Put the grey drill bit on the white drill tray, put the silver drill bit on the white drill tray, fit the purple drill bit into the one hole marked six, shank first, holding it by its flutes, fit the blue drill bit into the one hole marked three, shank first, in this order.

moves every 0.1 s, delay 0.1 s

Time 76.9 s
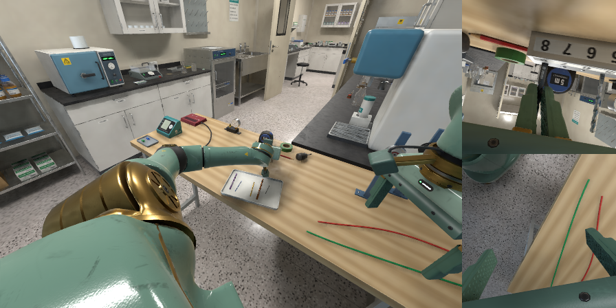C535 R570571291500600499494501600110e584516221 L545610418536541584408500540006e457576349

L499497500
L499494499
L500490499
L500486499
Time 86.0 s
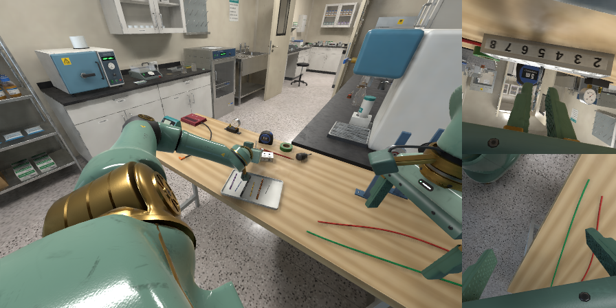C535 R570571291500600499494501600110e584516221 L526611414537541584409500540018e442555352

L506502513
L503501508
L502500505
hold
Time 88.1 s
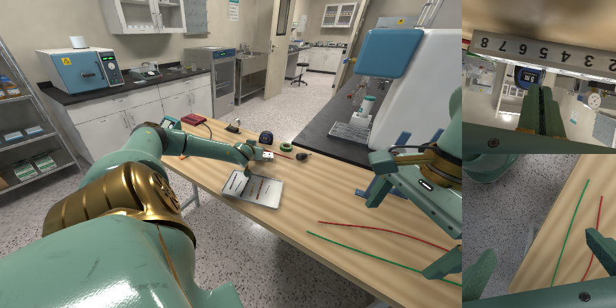C535 R570571291500600499494501600110e584516220 L529612420537541583409500540003e445560352

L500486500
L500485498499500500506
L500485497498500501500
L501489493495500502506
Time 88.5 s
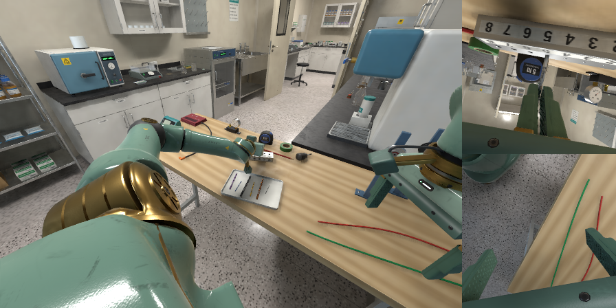C535 R570571291500600499494501600110e584516221 L529606420537542583409501540004e444556352

L502494488491499504500
L503499481486499506500
L504502477483499507500
L505503475482500507500
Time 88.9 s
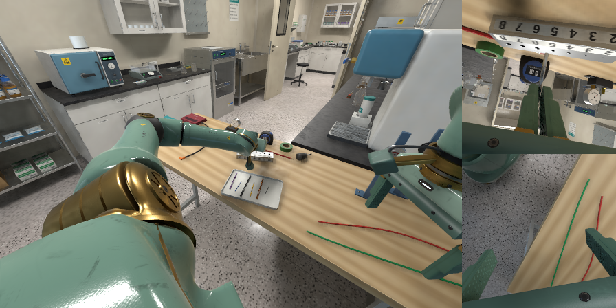C535 R570571291500600499494501600110e584516221 L530604414533556576408501539004e444554353

L505504474481500507500
L505504474481500508500
L505504473481500508500
L505504473481499508500
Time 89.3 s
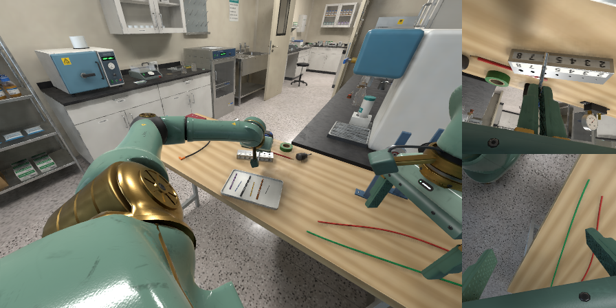C535 R570571291500600499494501600110e584516221 L532606405527575560408501539004e447555353

L504504473481499508500
L504505474481499508500
L504506474481499508500
L505506474481499508500
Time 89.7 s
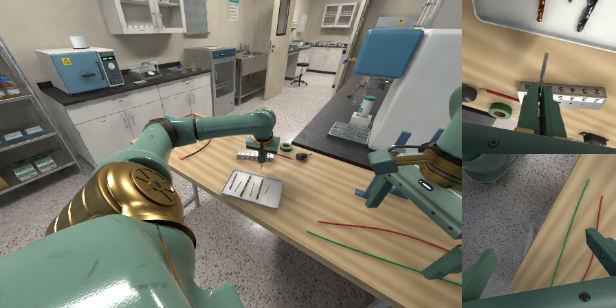C535 R570571291500600499494501600110e584516221 L534607393517591538407501538004e454559354

L504506473481500508500
L504507473482499507500
L504507473482499507500
L504508473481499508500
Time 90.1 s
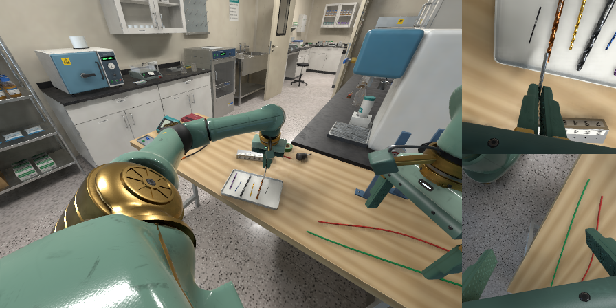C535 R570571291500600499494501600110e584516221 L536611381505600509407501537004e465563355

L504508473481500508500
L505508474482500508500
L504507474482499507500
L504506476483499506500
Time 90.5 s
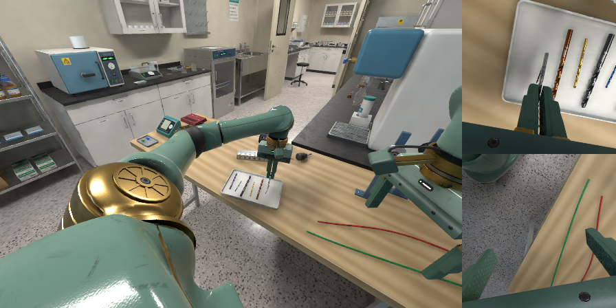C535 R570571291500600499494501600110e584516221 L538614371495599485407500536004e472564355

L503504480486500506500
L502503485490500504500
L501502491494499503500
L500500496497500501500
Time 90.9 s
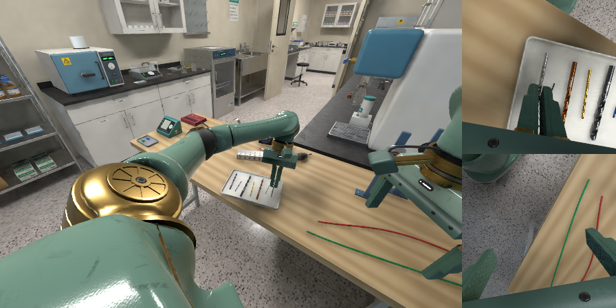C535 R570571291500600499494501600110e584516221 L539616362487593465406500535004e479565354

hold
hold
hold
L500505499
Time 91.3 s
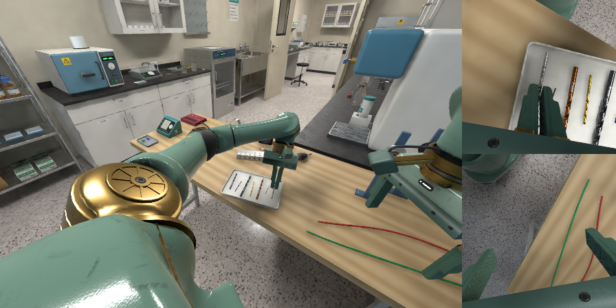C535 R570571291500600499494501600110e584516221 L539616362486591462406500535004e480565354

L500511499
L500513499
L500513500500499500500
L500511500
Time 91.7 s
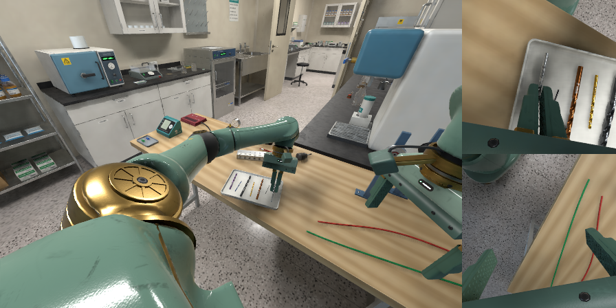C535 R570571291500600499494501600110e584516220 L539621361486591462406500535004e480567353

L500508500
L500505499
L500503499
hold
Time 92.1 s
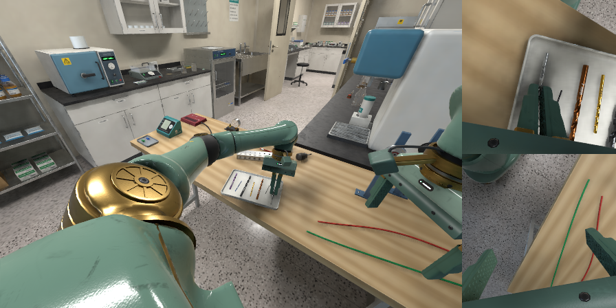C535 R570571291500600499494501600110e584516221 L540624361486591462406500535004e481569353

hold
L500501499
L500499500500500500510
L500499499500500500508
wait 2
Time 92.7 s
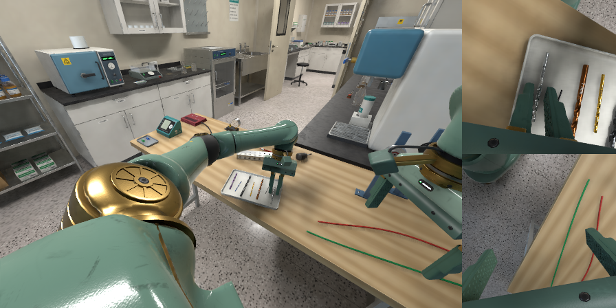C535 R570571291500600499494501600110e584516220 L540623361486591462406500535012e480569353

L499499500
hold
hold
hold
L500495500
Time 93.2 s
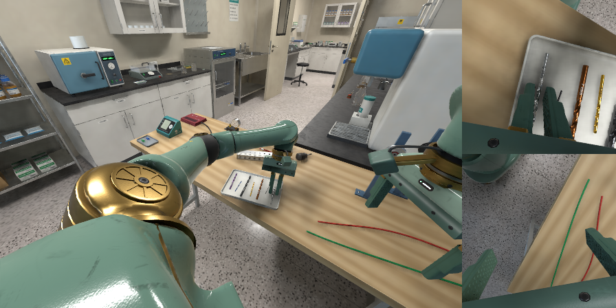C535 R570571291500600499494501600110e584516221 L539623361486591462406500535012e480569353

L499490500
L495484501
L489480504500500500505
L476483510499499501500
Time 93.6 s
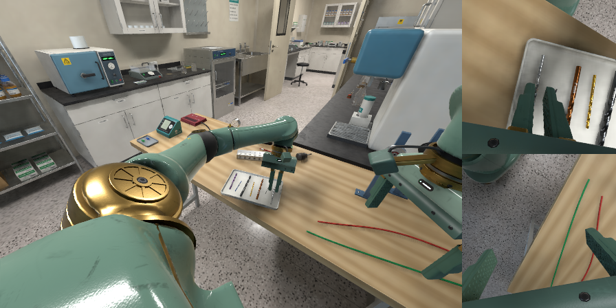C535 R570571291500600499494501600110e584516221 L538619362486592462406500535012e479567354

L462489515498498501500
L453493519498498501500
L451495520498498500500
L452496520498498500500
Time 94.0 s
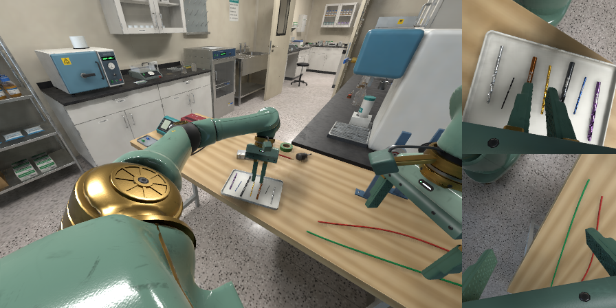C535 R570571291500600499494501600110e584516220 L522614369486591460405500532017e468561356

L456498518498498501500
L467499513
L479499508
L490499504
